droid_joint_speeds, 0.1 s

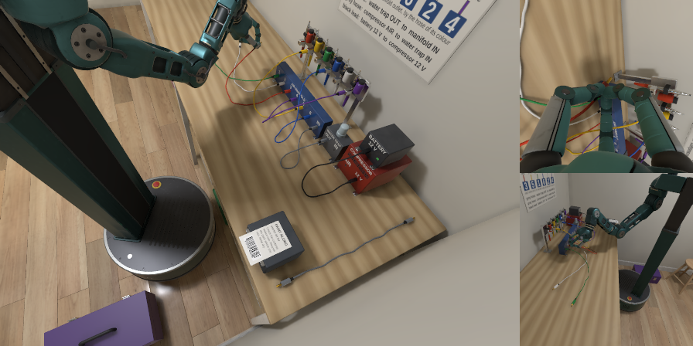R joints -62 46 84 18 -105 67, 393 549 914, 59 42 -69, 81 -27 52, 0, tips 0 -11 149, 2 1 146, -9 5 149. Torso joints 545. Base. Camera 441 -419 1432, 3 55 -84, 99 9 9

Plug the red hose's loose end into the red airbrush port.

[0.14, 0.13, -0.16, -0.27, 0.32, 0.45, 1.00, 0.000, 0.000, 0.000, 0.000, 0.000, 0.000, 0.000, 0.000, 0.000, 0.000, 0.000, 0.000, 0.00]
